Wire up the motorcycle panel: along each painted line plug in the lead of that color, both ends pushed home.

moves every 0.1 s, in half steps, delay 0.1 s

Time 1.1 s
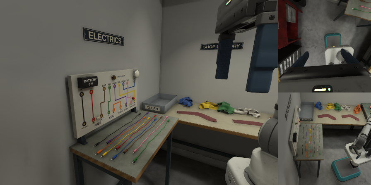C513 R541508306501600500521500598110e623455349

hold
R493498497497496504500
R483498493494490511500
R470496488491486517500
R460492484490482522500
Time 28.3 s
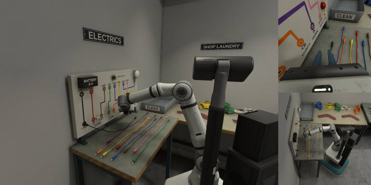C513 R485602515511563576599500485020e561538434

R539532552502528500500
R524518533500518500500
R511508514
R506502503500502500500
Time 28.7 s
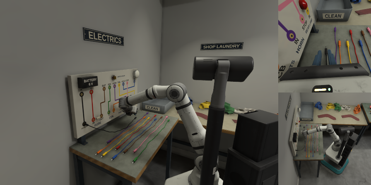C513 R494609526528563572593500464020e555542441

R500500500
hold
R500504502
R508520512
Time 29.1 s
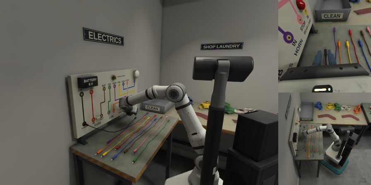C513 R494609527528563572593500464020e555542441

R514540521500502500500
R512546521
R506540513
R503528505
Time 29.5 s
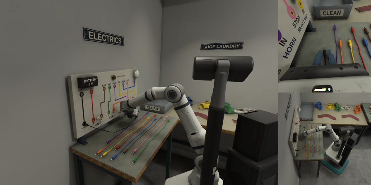C513 R497618530528563572593500463020e553544444

R502516502
hold
R500504500
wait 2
R502504500500500500480
hold
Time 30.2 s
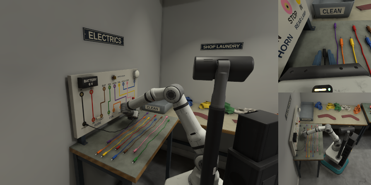C513 R497620531528563573593500463020e553544444

hold
hold
hold
hold
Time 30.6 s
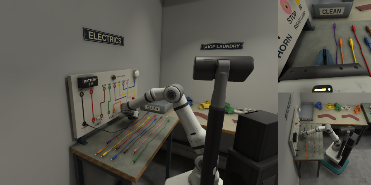C513 R497620530529562573593500463010e553544444

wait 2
R499486494498498500500
R499464484498494500500
R490438459500484502500
R474428436500474502500
R460430421500468500500
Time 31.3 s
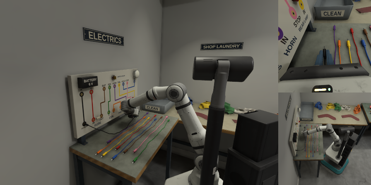C513 R496611525522563574596500471010e560539438

R451436417500464500500
R447440416500462500500
R447440414500462500500
R447442414500464500500
